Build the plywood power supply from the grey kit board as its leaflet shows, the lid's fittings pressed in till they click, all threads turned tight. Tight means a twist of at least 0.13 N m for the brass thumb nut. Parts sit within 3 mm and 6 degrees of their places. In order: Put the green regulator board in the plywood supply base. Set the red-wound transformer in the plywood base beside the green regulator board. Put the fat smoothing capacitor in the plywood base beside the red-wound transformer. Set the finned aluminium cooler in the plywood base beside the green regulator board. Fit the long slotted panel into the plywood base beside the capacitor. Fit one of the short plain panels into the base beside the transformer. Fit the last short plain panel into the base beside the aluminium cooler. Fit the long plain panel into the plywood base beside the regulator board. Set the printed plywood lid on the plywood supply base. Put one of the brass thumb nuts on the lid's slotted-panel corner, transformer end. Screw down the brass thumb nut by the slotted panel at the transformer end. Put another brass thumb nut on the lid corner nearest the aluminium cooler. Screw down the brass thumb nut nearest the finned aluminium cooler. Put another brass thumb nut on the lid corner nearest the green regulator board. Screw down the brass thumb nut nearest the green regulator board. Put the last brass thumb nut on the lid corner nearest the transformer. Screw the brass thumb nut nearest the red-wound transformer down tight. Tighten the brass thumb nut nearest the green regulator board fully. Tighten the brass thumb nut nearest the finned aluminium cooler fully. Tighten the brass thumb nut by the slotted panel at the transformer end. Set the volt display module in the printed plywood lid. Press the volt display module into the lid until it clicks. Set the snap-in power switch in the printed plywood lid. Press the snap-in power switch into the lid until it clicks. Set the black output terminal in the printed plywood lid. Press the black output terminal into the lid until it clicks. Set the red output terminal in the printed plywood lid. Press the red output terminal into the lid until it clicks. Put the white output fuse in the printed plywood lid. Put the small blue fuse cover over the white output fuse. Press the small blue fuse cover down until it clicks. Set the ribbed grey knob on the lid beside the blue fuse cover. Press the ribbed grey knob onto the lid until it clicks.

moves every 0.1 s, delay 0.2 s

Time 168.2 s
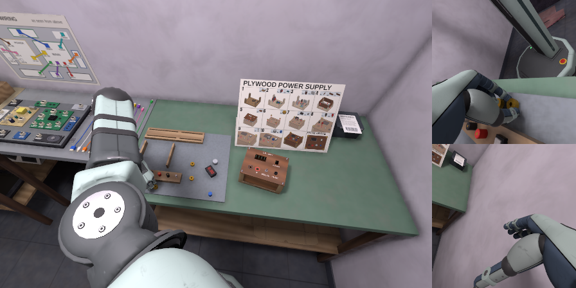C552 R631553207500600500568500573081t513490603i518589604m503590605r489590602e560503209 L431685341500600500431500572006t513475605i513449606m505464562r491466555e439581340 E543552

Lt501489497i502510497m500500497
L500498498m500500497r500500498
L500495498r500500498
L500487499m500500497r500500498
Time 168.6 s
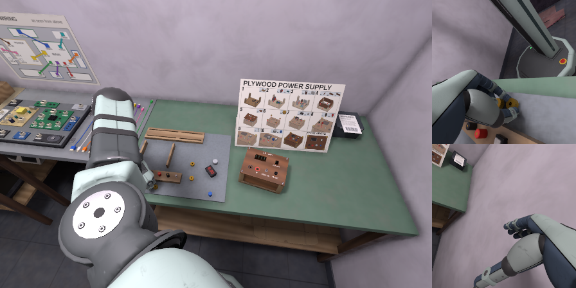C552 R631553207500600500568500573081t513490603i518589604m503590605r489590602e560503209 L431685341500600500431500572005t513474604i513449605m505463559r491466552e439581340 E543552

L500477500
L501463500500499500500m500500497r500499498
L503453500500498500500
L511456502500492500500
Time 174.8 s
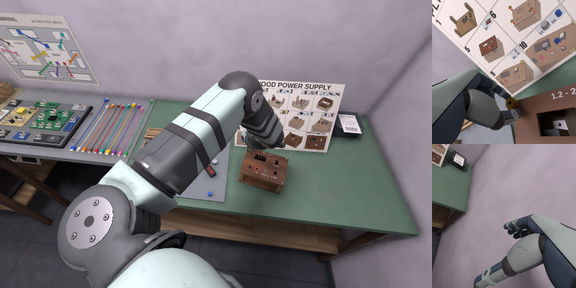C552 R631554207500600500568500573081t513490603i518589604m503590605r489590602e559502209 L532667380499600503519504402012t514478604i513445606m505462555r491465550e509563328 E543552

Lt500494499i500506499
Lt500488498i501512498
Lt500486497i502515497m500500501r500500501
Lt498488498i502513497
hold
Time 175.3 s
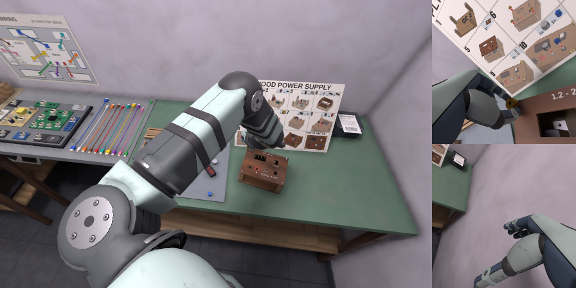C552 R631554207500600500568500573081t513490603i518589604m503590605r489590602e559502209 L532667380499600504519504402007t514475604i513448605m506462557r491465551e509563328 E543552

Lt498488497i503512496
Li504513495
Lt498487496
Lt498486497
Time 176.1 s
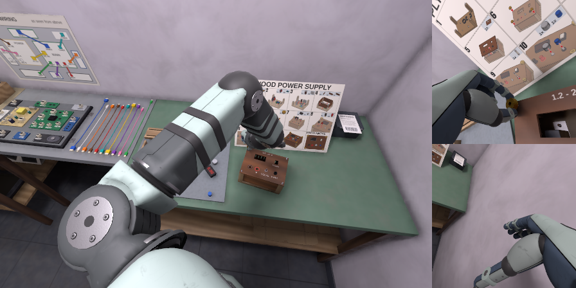C552 R631554207500600500568500573081t513490603i518589604m503590605r489590602e559502209 L532667380499600504519504402003t508473605i518450606m506462558r491465552e509563328 E543552

Lt495501500i503499499
Lt496502500
Lt499504500i499496500
Lt505507500i494494500
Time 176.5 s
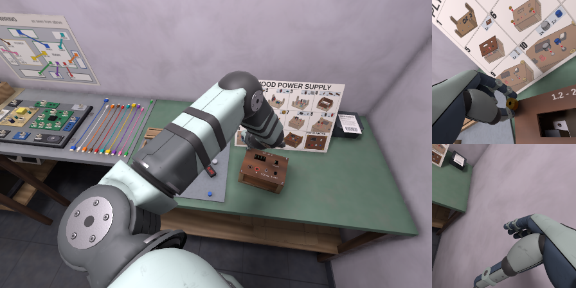C552 R631554207500600500568500573081t513490603i518589604m503590605r489590602e559502209 L532667380499600504519504402001t504471605i524452606m506462559r491465552e509563328 E543552

Lt511507500i490494500
Lt512505500i489496500
Lt508499499i493501499
Lt504492498i498509498
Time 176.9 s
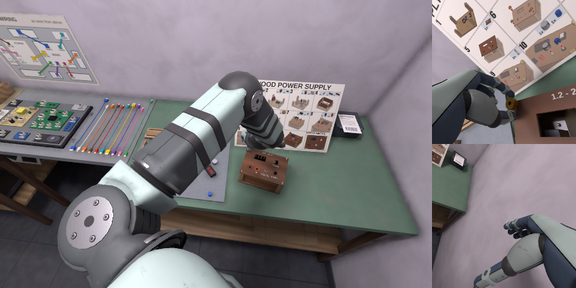C552 R631554207500600500568500573081t513490603i518589604m503590605r489590602e559502209 L532667380499600504519504402009t507476605i520447606m506462559r491465552e509563328 E543552

Lt501486497i501514497
Lt498487497i502514497
hold
Lt498488497i503512496
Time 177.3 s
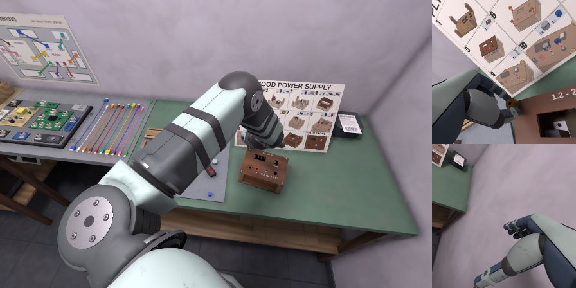C552 R631554207500600500568500573081t513490603i518589604m503590605r489590602e559502209 L532667380499600504519504402006t514475604i513449605m506462559r491465552e509563328 E543552

Li503513496
Lt498487497i503513496
Lt498486497i502513496
Li502514496
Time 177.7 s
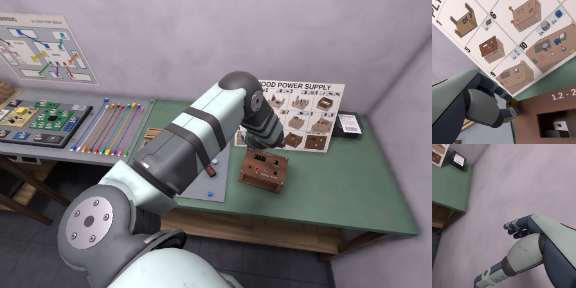C552 R631554207500600500568500573081t513490603i518589604m503590605r489590602e559502209 L532667380499600504519504402005t512474604i515450606m506462559r491465552e509563328 E543552

Lt499486497
Lt501486497i500514495
Lt497497500i503503499
Lt496500500i504501499
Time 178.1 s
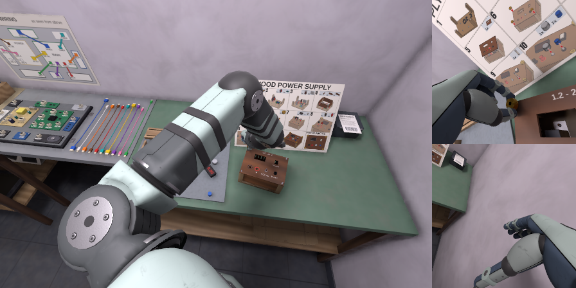C552 R631554207500600500568500573081t513490603i518589604m503590605r489590602e559502209 L532667380499600504519504402003t507472605i520451607m506462559r491465552e509563328 E543552

Lt495501499i504499499
Lt498503500i502497500
Lt503506500i497495500
Lt509507500i491494500
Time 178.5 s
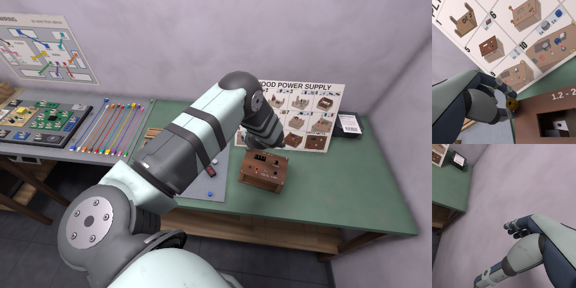C552 R631554207500600500568500573081t513490603i518589604m503590605r489590602e559502209 L532667380499600503519504402001t503471605i525452606m506462559r491465552e509563328 E543552

Lt512505500i488495500
Lt510501500i491499500
Lt505495499i495506499
Lt502488497i500513497
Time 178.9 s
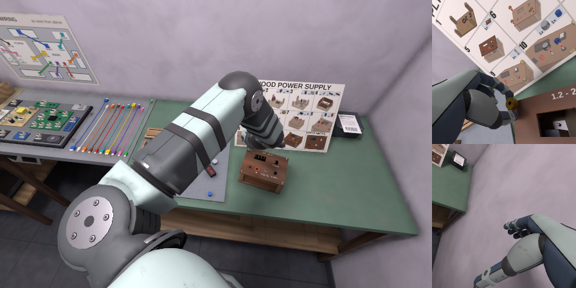C552 R631554207500600500568500573081t513490603i518589604m503590605r489590602e559502209 L532667380499600504519504402011t509478605i518446606m506462559r491465552e509563328 E543552

Lt501486497i502514497
Lt498488497i502513496
Li502512496
Lt498488497i503512496
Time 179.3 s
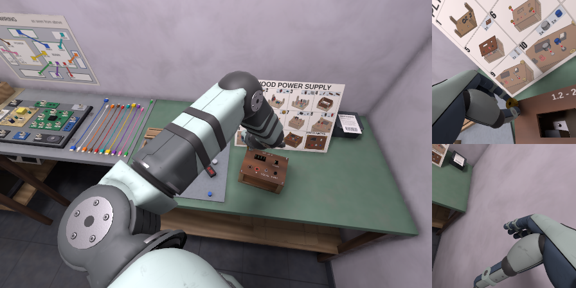C552 R631554207500600500568500573081t513490603i518589604m503590605r489590602e559502209 L532667380499600504519504402006t514474604i514449606m506462559r491465552e509563328 E543552

Lt498487497i503513496
Li503513496
Lt498486497i502513496
Lt499486497i502514496
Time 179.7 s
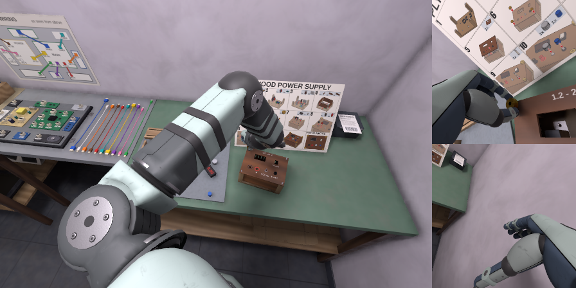C552 R631554207500600500568500573081t513490603i518589604m503590605r489590602e559502209 L532667380499600504519504402005t511474605i516450606m506462559r491465552e509563328 E543552

Lt500486497
Lt502486497i498514495
Lt496499499i502501499
Lt495502499i504499499
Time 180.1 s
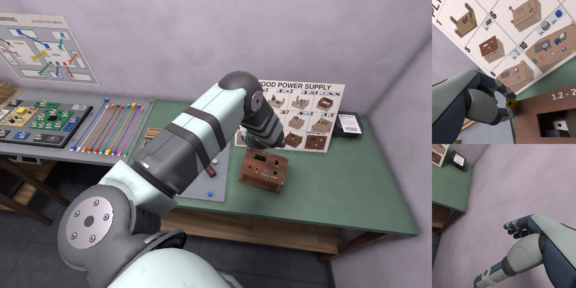C552 R631554207500600500568500573081t513490603i518589604m503590605r489590602e559502209 L532667380499600504519504402001t506471605i522452606m506462559r491465552e509563328 E543552

Lt496503500i504498500
Lt501505500i500496500
Lt507506500i493494500
Lt512506500i489495500
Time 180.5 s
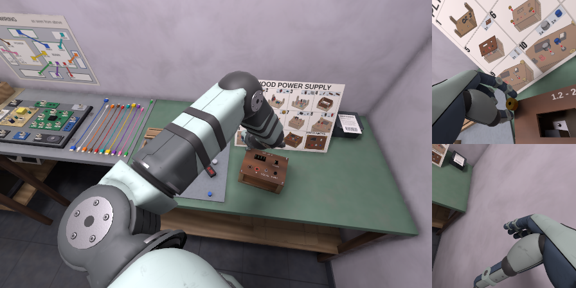C552 R631554207500600500568500573081t513490603i518589604m503590605r489590602e559502209 L532667380499600504519504402003t501473604i526451606m506462559r491465552e509563328 E543552

Lt511503500i489498500
Lt507498499i494503499
Lt503490498i498510498
Lt501486497i501514496
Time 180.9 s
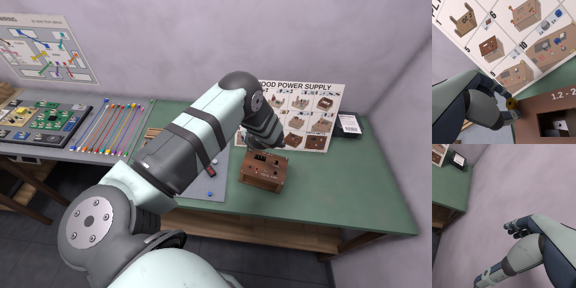C552 R631554207500600500568500573081t513490603i518589604m503590605r489590602e559502209 L532667380499600504519504402011t513478604i514446606m506462559r491465552e509563328 E543552

Lt498488498i502513497
hold
Lt498488497i503512496
Lt498488497i503513496
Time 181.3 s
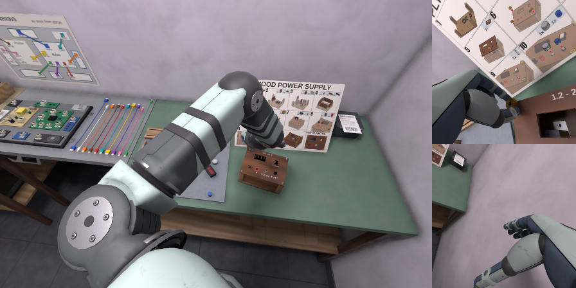C552 R631554207500600500568500573081t513490603i518589604m503590605r489590602e559502209 L532667380499600504519504402006t513474604i513449606m506462559r491465552e509563328 E543552

Lt498487496
Lt498486497i502513496
Li502514495
Lt500486497
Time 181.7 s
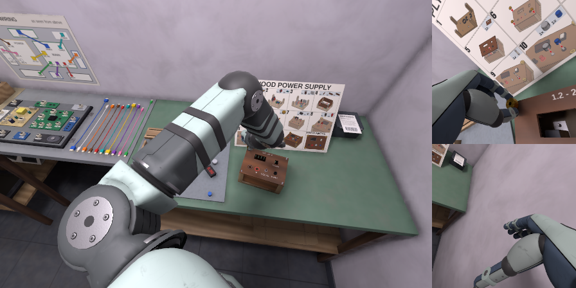C552 R631554207500600500568500573081t513490603i518589604m503590605r489590602e559502209 L532667380499600504519504402005t511473604i516450606m506462559r491465552e509563328 E543552

Lt501486497i500514495
Lt496498500i502503500
Lt495500500i504500500
Lt495502500i504499500
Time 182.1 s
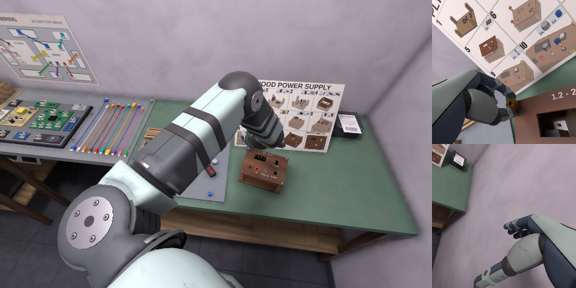C552 R631554207500600500568500573081t513490603i518589604m503590605r489590602e559502209 L532667380499600504519504402001t506471604i522452606m506462559r491465552e509563328 E543552

Lt499504499i501497499
Lt504506500i495494500
Lt511506500i490494500
Lt512505500i488495500
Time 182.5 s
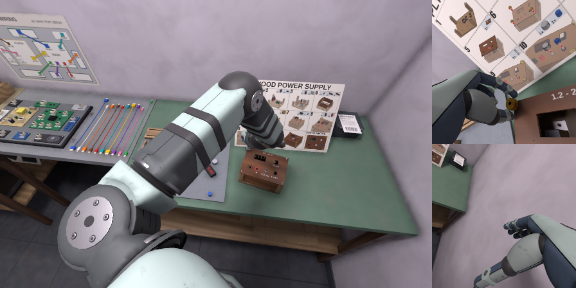C552 R631554207500600500568500573081t513490603i518589604m503590605r489590602e559502209 L532667380499600503519504402004t502473604i525451606m506462559r491465552e509563328 E543552

Lt509500499i492501499
Lt504493498i497507498
Lt502487497i501513497
Lt501487498i502514497
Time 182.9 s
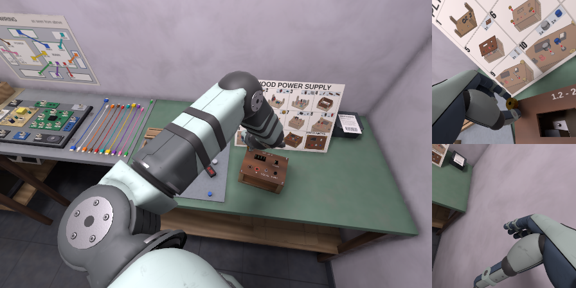C552 R631554207500600500568500573081t513490603i518589604m503590605r489590602e559502209 L532667380499600504519504402010t514477604i513446605m506462559r491465552e509563328 E543552

Lt498489498
Lt498489497
Lt498488497i503513496
Lt498487497
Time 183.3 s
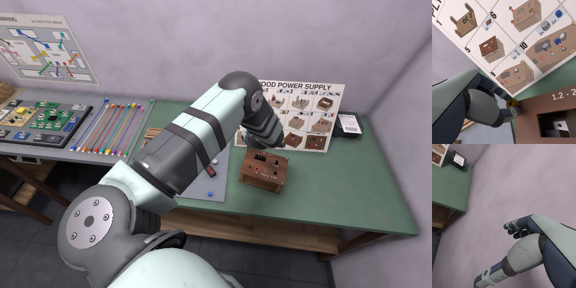C552 R631554207500600500568500573081t513490603i518589604m503590605r489590602e559502209 L532667380499600504519504402005t513474604i514449606m506462559r491465552e509563328 E543552

hold
Lt499486497i502513495
Li501514496
Lt500486497
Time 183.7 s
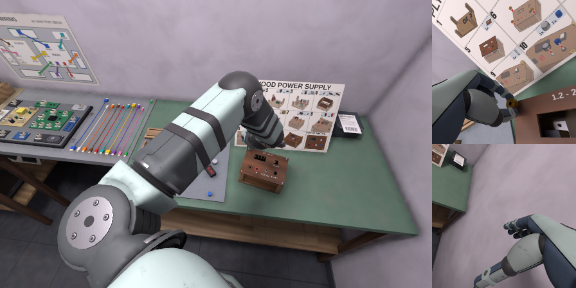C552 R631554207500600500568500573081t513490603i518589604m503590605r489590602e559502209 L532667380499600504519504402004t510473605i517450606m506462559r491465552e509563328 E543552

Lt502486497i498514495
Lt495499500i503501499
Lt494501500i505499499
Lt496503500i503498500
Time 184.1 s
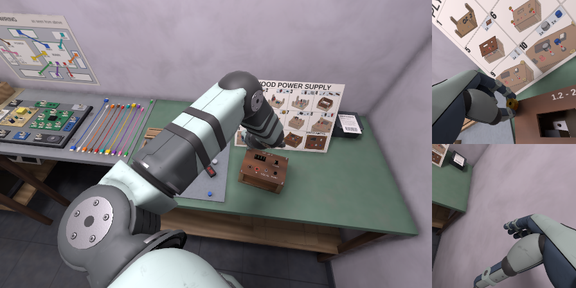C552 R631554207500600500568500573081t513490603i518589604m503590605r489590602e559502209 L532667380499600504519504402001t506471605i522452606m506462559r491465552e509563328 E543552

Lt502505500i498495500
Lt508507500i492494500
Lt512506500i488495500
Lt511502499i491498499
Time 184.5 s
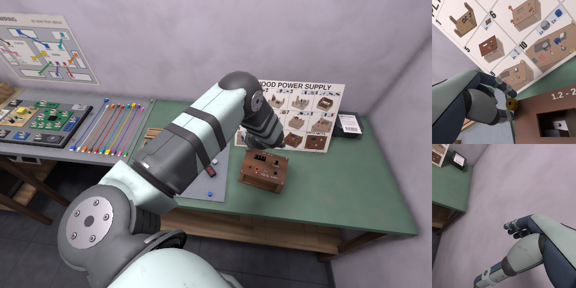C552 R631554207500600500568500573081t513490603i518589604m503590605r489590602e559502209 L532667380499600503519504402006t503474605i524449606m506462559r491465552e509563328 E543552

Lt506496499i495504499
Lt503489498i500511498
Lt501486497i501514497
Lt498488497i502513497
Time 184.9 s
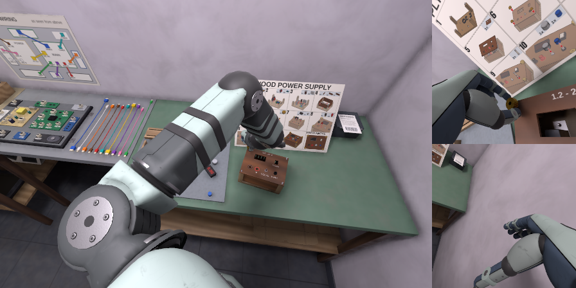C552 R631554207500600500568500573081t513490603i518589604m503590605r489590602e559502209 L532667380499600504519504402008t514476604i513447605m506462559r491465552e509563328 E543552

hold
Lt498488497i503513496
hold
Lt498487497i503513496
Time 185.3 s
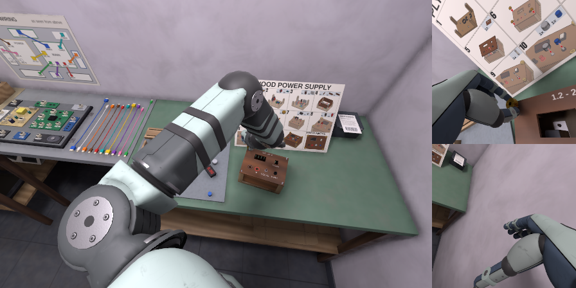C552 R631554207500600500568500573081t513490603i518589604m503590605r489590602e559502209 L532667380499600504519504402005t513474604i514450606m506462559r491465552e509563328 E543552

Lt498486497
Li502514496
Lt500485497
Li499514495
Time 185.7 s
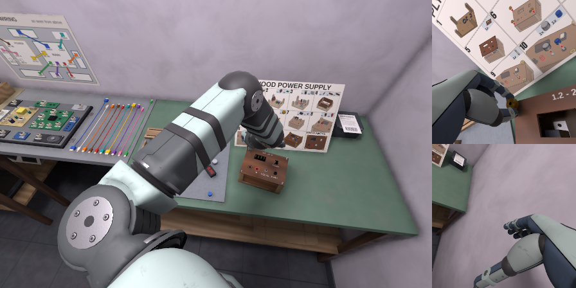C552 R631554207500600500568500573081t513490603i518589604m503590605r489590602e559502209 L532667380499600504519504402004t509473605i518450606m506462559r491465552e509563328 E543552

Lt496498499i502502499
Lt495501499i504499499
Lt496502500
Lt500504500i500497500
